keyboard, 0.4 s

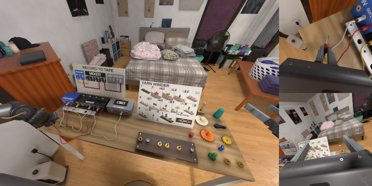R 472 291 243, -11 7 99, 98 18 10, 110. L -618 611 386, -32 86 39, 78 0 63, 13. Base. Camera 1439, 0 66 75, 100 0 0

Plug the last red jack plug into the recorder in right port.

L> d63 r65 w3 i1 e6 x12
